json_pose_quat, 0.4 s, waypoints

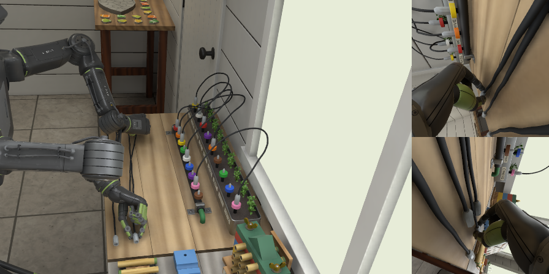R 433 -218 12, 0 -79 -61, 100 -1 1, 1, tips 15 36 124, 16 59 125, 7 45 63, -10 43 56, -22 42 51. L 499 320 13, 0 79 -62, -100 0 0, 3, tips 9 -33 124, 16 -56 126, 7 -45 64, -10 -43 57, -22 -42 51. Base. Camera 327 -1168 936, 24 82 -53, 97 -23 9
{"right": {"position": [0.433, -0.218, 0.012], "rotation": [0.315, 0.640, 0.628, -0.311], "gripper": 0.001, "thumb": [0.015, 0.036, 0.124], "index": [0.016, 0.059, 0.125], "middle": [0.007, 0.045, 0.063], "ring": [-0.010, 0.043, 0.056], "little": [-0.022, 0.042, 0.051]}, "left": {"position": [0.499, 0.320, 0.013], "rotation": [0.310, -0.635, 0.636, 0.310], "gripper": 0.003, "thumb": [0.009, -0.033, 0.124], "index": [0.016, -0.056, 0.126], "middle": [0.007, -0.045, 0.064], "ring": [-0.010, -0.043, 0.057], "little": [-0.022, -0.042, 0.051]}, "base": [0.000, 0.000, 0.000]}

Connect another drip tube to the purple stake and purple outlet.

{"right": {"position": [0.433, -0.218, 0.011], "rotation": [0.311, 0.645, 0.624, -0.312], "gripper": 0.000, "thumb": [0.017, 0.053, 0.118], "index": [0.019, 0.041, 0.118]}, "left": {"position": [0.501, 0.321, 0.012], "rotation": [0.309, -0.637, 0.635, 0.310], "gripper": 0.004, "thumb": [0.009, -0.031, 0.124], "index": [0.016, -0.058, 0.126], "ring": [-0.010, -0.042, 0.057], "little": [-0.021, -0.041, 0.051]}}
